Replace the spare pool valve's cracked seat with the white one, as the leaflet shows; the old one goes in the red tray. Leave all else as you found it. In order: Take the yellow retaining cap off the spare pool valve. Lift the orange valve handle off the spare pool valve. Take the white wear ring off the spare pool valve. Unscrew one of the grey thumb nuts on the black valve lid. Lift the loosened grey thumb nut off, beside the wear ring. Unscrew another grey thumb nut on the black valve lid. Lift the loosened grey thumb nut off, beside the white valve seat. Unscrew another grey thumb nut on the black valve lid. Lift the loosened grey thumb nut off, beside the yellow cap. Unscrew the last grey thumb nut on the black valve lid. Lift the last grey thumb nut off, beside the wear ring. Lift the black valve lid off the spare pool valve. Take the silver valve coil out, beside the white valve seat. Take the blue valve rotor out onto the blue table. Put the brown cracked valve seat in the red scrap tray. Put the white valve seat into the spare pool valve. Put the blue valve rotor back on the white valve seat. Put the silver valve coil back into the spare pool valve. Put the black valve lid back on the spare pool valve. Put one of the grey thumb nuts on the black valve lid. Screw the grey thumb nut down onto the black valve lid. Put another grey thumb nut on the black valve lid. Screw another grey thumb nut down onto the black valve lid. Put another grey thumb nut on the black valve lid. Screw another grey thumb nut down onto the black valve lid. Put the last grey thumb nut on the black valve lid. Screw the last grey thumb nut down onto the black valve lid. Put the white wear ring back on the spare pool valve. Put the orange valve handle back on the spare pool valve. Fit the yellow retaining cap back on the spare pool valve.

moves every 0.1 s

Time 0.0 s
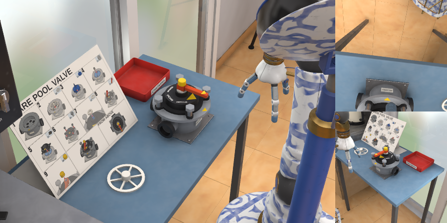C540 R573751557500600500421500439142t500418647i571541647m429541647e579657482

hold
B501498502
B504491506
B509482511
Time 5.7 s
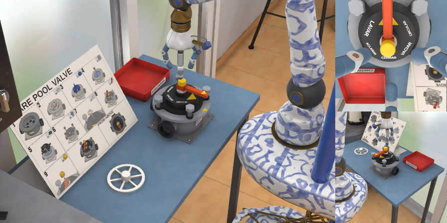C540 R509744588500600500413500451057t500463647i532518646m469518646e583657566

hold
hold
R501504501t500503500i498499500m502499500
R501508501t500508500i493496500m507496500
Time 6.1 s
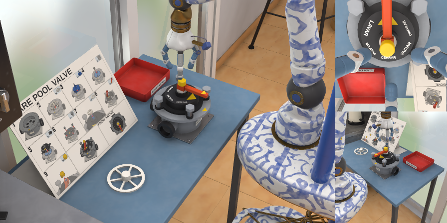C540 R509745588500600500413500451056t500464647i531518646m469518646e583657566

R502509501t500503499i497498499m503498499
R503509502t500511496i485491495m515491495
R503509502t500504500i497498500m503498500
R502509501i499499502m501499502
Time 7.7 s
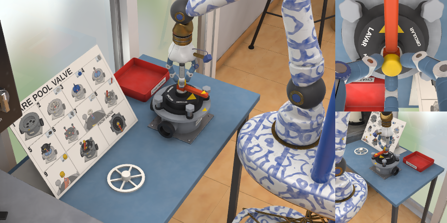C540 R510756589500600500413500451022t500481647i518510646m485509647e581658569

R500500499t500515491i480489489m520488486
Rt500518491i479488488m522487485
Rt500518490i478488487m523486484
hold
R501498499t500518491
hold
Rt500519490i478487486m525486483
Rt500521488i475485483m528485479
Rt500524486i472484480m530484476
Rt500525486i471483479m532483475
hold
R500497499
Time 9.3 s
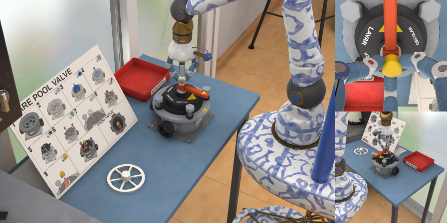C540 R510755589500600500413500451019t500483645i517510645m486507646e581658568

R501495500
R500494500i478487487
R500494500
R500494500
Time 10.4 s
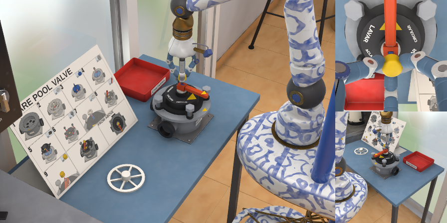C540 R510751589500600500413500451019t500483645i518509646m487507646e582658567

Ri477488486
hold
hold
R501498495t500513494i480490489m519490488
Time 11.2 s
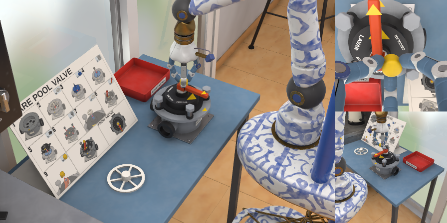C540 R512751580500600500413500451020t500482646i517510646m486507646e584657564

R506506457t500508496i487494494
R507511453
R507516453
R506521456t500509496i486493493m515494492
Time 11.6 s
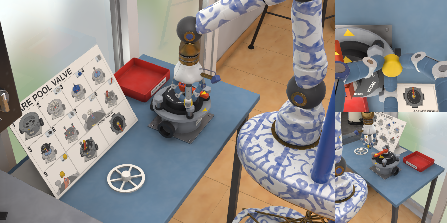C540 R515757560500600501413500451020t500482646i518510646m486507646e587656559

R506526457t500510496i484492492m516493491
R506531461t500511495i484492491m517493490
R505535466
R504540472m516493491
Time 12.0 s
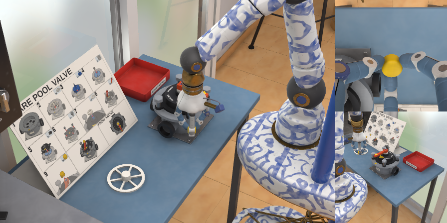C540 R518771543500600500413500451020t500482646i518510646m486507646e580657559

R503544478
R502545484
R502543490
R501535495
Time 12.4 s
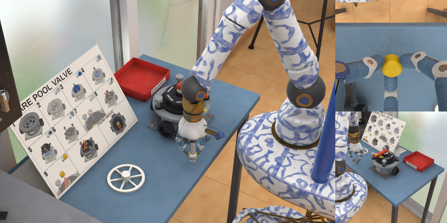C540 R519791537501600500413501451020t500482646i518510646m486507646e565663561

R501526498t500508497i488494494m512495494
R500516500t500503499i496498498m504498498
R500509500t500499500i501500500m499500500
R500504500t500499500i501500500m499500500
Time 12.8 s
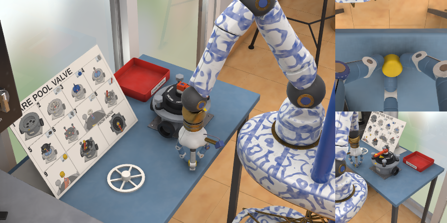C540 R519797537500600499413500451023t500481646i519510646m485508646e558667560

Rt500498500i501501500m499501500
Rt500498500i502501500m499501500
Rt500495500i504503500m495504500
Rt500495500i504503500m493504500
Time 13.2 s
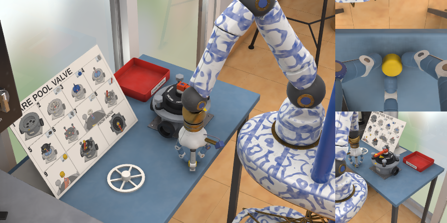C540 R519797537500600499413500451030t500477646i522512646m482510646e558667560

Ri502502500
Rt500498500m497502500
hold
hold
R500490500
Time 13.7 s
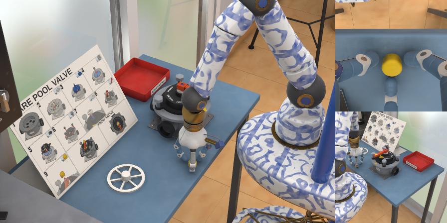C540 R519797537500600499413500451037t500474646i523514646m477513646e558667560

R500478501t500497500i502501500m498502500
R500465503
R499455507m498501500
R498450515
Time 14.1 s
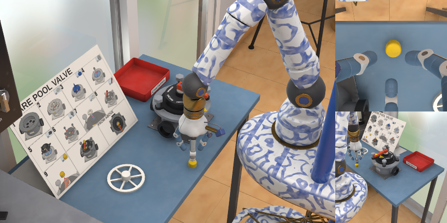C540 R518783538500600500413500451041t500471646i525514646m476514646e570661560

R497451523
R495455531500499499500
R495461537
R494467544
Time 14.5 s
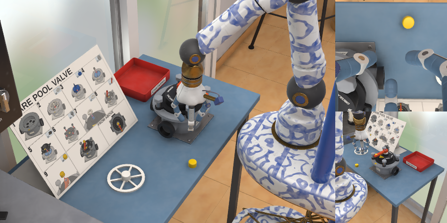C540 R516763551500600500413500450042t500471646i525515646m475514646e584656559

R493472548
R492478551
R493483553
R493488552
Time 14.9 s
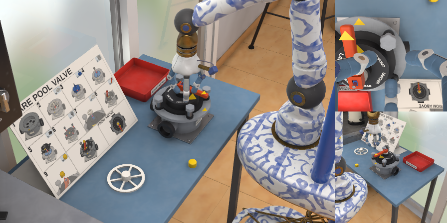C540 R513753573500600499413500450042t500471646i525515646m475514646e586656562

R493493547
R495500535501499500500
R497506522
R499513510
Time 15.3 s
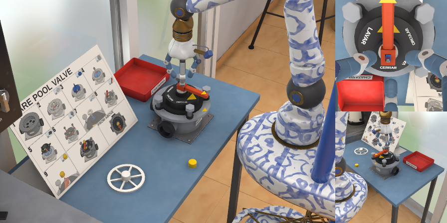C540 R510753588500600500414500449042t500471646i525515646m475514646e582658568

R500519503
R500519500
R500516499
R500509499
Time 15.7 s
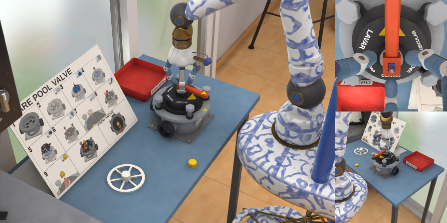C540 R510761589500600500414500449042t500471646i525515646m475514646e579659570

R500502500
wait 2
R500500500t500502500i499499500m502499500
Rt500504500i497498500m504498500
hold
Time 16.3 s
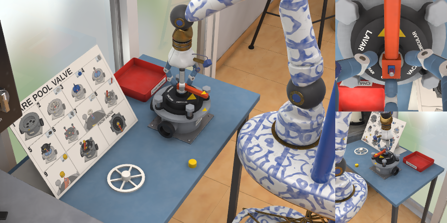C540 R510761589500600500414500449038t500473646i524514646m477513646e579659570

Rt500504500i497498500m504498500
R500500500t500504500i497498500m504498500
Rt500504500i497498500m504498500
Rt500504500i497498500m504498500
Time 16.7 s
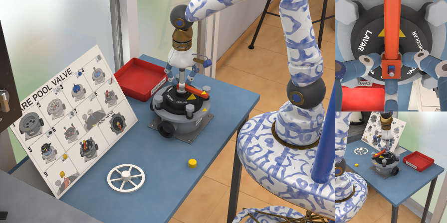C540 R510761589500600500414500449029t500478646i520512646m481511646e579659570

Rt500504500i497498500m504497500
Rt500499500i497498500m504497500
Ri501501500m504497500
Rt500503499i497499499m503498499
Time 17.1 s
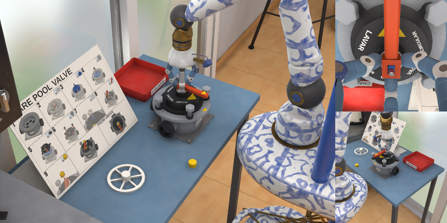C540 R510761589500600500414500449025t500478646i519511647m485509647e579659570

Rt500508497i492495496m508496495
Rt500509497i490494496m509495495
Rm509495495
R500499500
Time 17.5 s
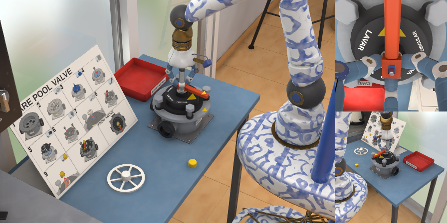C540 R510761589500600500414500449021t500481646i517511646m486508646e579659570

R500494500
R500488499m508495496
R500482499
R500480500
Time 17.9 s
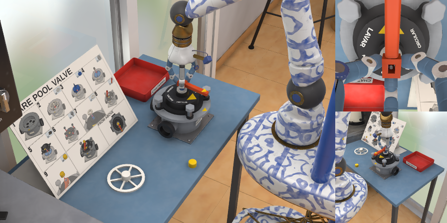C540 R510757589500600500414500449021t500481646i517511646m486508646e580658569

R499484497500498500500
R497489491500496500500
R493493480500490500500
R489495469500484500500
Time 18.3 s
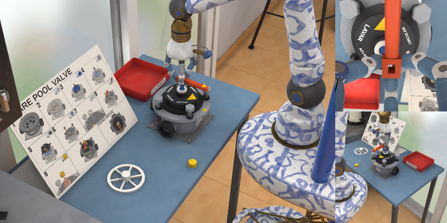C540 R508751584500600500418500443021t500481646i517511646m486508646e582658567

R486498460500480500500
R484502454499478500500
R483507452499477500500e486504503
R483512453500478500500t500508497i491494495
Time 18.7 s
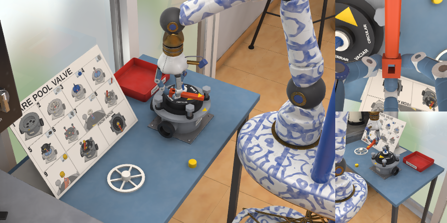C540 R502752565500600500441500419021t500481646i517511646m486508646e577659566

R485519456500478500500i490494495m509495496
R486525458499477500500t500509496i489493494m509495495
R487531464499477500500t500510496i488492494m511494494
R489537470500478500500
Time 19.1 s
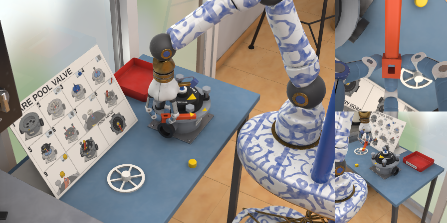C540 R496763547501600500471501404020t500481646i517511646m486508646e566663567

R492543476500479501500
R494547482499481501500t500510495
R496547489499486500500
R498547494500492500500
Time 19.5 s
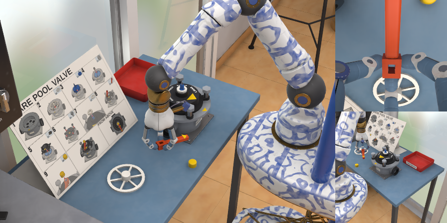C540 R493783538501600500499500400020t500482646i517511646m486508646e552672568

R500538499500497501500
R501528501500499501500t500507497i491494495m508495496
R500517501t500503499i497498499m503498499
R500510500t500499500i501500500m499500500
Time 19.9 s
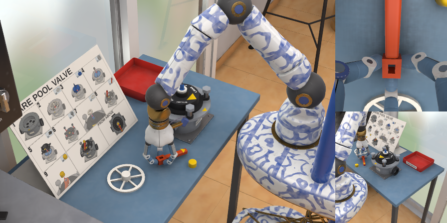C540 R493796538500600500502500400021t500481646i517511646m486508646e545678568

Rt500499500i501501500m499501500
Rt500498500i501501500m499501500
Rt500498500i502501500m498501500
Rt500494500i505502500m494504500
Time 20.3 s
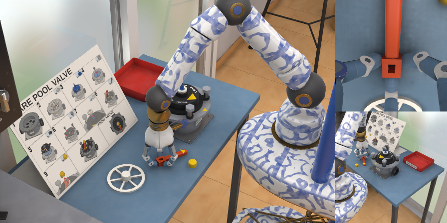C540 R493797538500600500502500400027t500478646i520512646m484510646e544678568

Rt500493500i506503500m491505500
Ri504502500
hold
hold
Ri501500500
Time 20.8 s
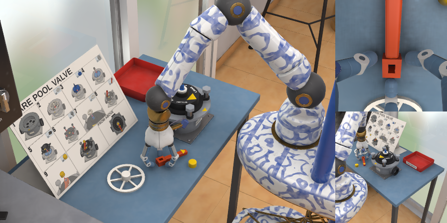C540 R493797538500600500502500400042t500471646i525515646m475514646e544678568

hold
Rt500499500
Rm499500500
hold
R500497500
R500493500
R500488500
R500484500
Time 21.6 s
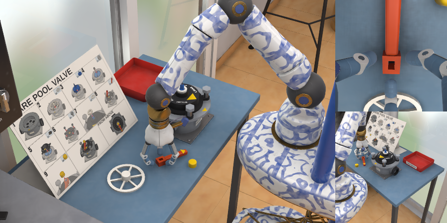C540 R493794538500600500502500400042t500471646i525515646m475514646e546677568

R500484501
R500487500
R500493500
hold
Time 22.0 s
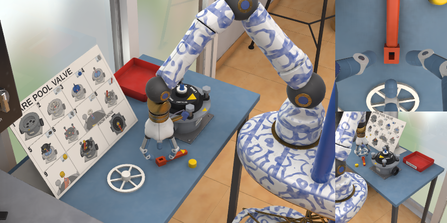C540 R493789538500600500502500400042t500471646i525515646m475514646e549674568

R500500500
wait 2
Rt500493503i507504503m494504503
Rt500475505i521512505m479513505
Rt500463503i536520502m464521502
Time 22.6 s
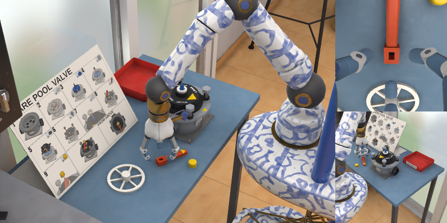C540 R493789538500600500502500400061t500461650i533519650m467519650e548674568

Rt500460497i537521497m463521497
Rt500473496i526515495m474515495
Rt500484496
hold
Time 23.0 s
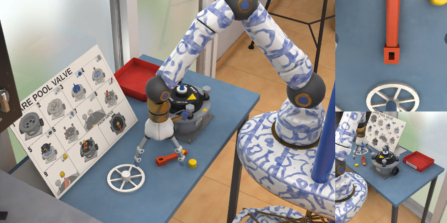C540 R493789538500600500502500400142t500420647i570540647m430540647e548674568

Rt500498499
hold
R500498500t500506500i498499500m502499500
R500492501500501500500t500513500i493496500m507496500
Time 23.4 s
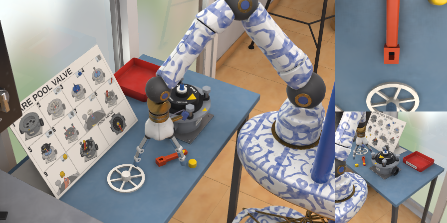C540 R493789538500600500502500400142t500420646i570541647m430541647e549674568

R500484501500502500500t500513500i490494500m510494500
R501478502500504500500t500509500i490494500m510494500
R502475502500506500500t500506500i491495500m509495500
R502475504500508500500t500504500i490495500m509495500
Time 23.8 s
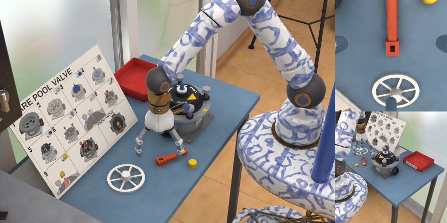C540 R494780538500600500496500400117t500434647i558533647m442533647e554670568

R502476506500510500500t500504500i490495500m509495500
R502476507500511500500t500505500i491494500m509495500
R503476508500511500500t500507500i491494500m509494500
R504477511500512500500t500508500i490494500m510494500
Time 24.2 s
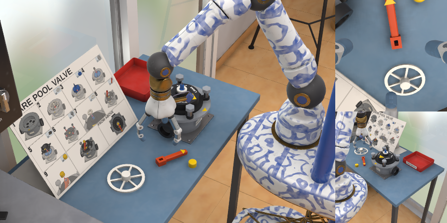C540 R495769541500600500480500402095t500441647i546527647m453527647e561666567

R504478513500512500500t500508500i490494498m510494499
R505480514500512499500t500508500i490494493m510494494
R505481515500512499500t500508500i490494489m511494489
R506482517500512500500t500509498i490494488m511494487
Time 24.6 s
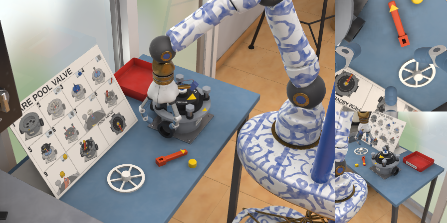C540 R496760547500600500462500407067t500451647i533519640m467519641e568662566

R507484519500512500500t500511493i496498494m503498494
R507486520500512500500t500512489i497498496m503498496
R507487520500512500500t500512489i498499499
R507489521500512500500t500507498i497499498m503498498
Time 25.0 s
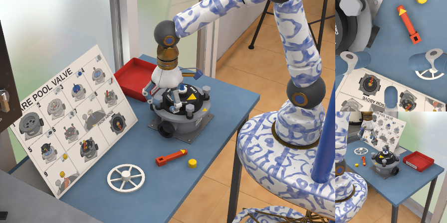C540 R499754556499600500446500416048t500467636i527515633m473515633e574660565

R508490522500512499500t500497502i499500500m501500500
R508492523500512499500t500499499
R508493523500511500500t500502495
R508494523500511500500t500502498i498498499m503498499
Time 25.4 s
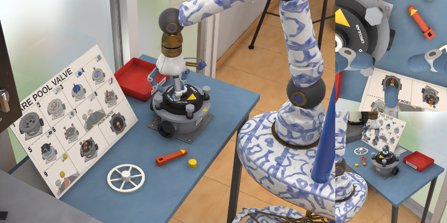C540 R502750566500600500432500427046t500468634i526515633m474515633e579658565

R508495523501512500500t500503499i494496497m506496497
R508497524501512500500t500499500i499500500m500500499
R509498524500512500500t500501499i502502501m498501501
R509500524500510500500
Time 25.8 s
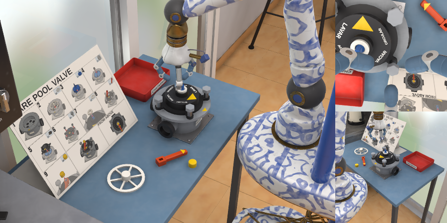C540 R506749577500600500420500440042t500469633i524514632m476514632e582657565

R508501524500508499500t500501499m498501501
R508502523500506499500
R508503522500505500500
R506506516
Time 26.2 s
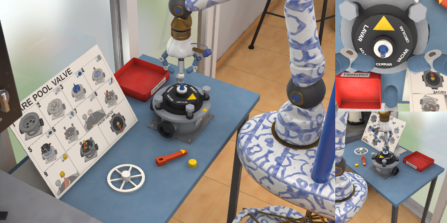C540 R509750587500600499414500449044t500470632i525515632m474515633e583657567

R503509508501501500500
R501516503
R500522501
R500524501
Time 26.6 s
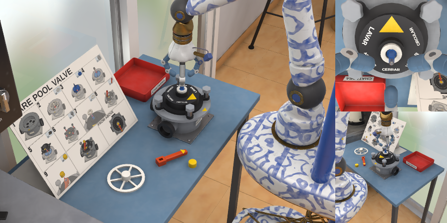C540 R510757589500600500414500450044t500470632i525515632m474515633e580658569

R500524500
R500520499
R500515499
R500507500
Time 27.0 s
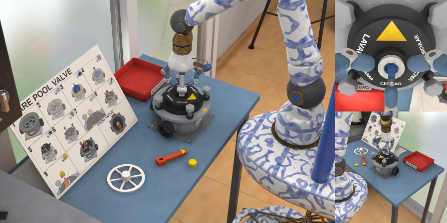C540 R510766589500600500414500450044t500470632i525515632m474515633e577660572

hold
hold
R501500500500499500500t500504500i498498500m503499500
Rt500506500i496497500m504498500
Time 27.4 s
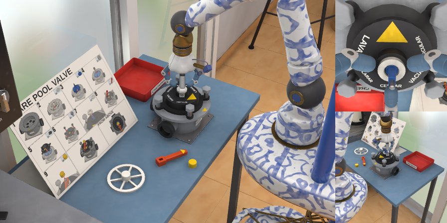C540 R510766589500600500414500449040t500472632i525514632m475514633e577660572

Rm504498500
R500500499500501500500t500504500i496498500m504497500
Rt500503500i496498500m504497500
R500500500i496498500m504497500
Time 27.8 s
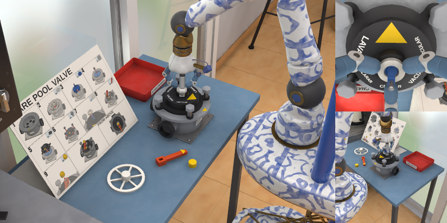C540 R510766589500600500414500450030t500477633i520512633m480511633e577660572

Rt500503500i496498500m504498500
Rt500499499i499499499m502499499
Rt500501498i496497497m504498497
Ri495497497m505498497
Rt500504499m504498498
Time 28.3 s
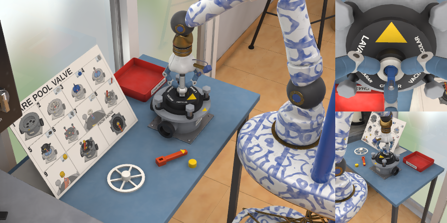C540 R510766589500600500414500450028t500477632i519511632m481510632e577660572

Ri494497498m505497498
R500499500t500505498i494497497m506497497
R500494500i493496496m507496496
R500487500t500505497i493495496
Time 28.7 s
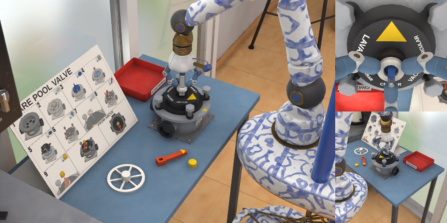C540 R510764589500600500414500450028t500477632i519511632m481510632e577660571

R500480500
R500476500
R501480503
R502487507
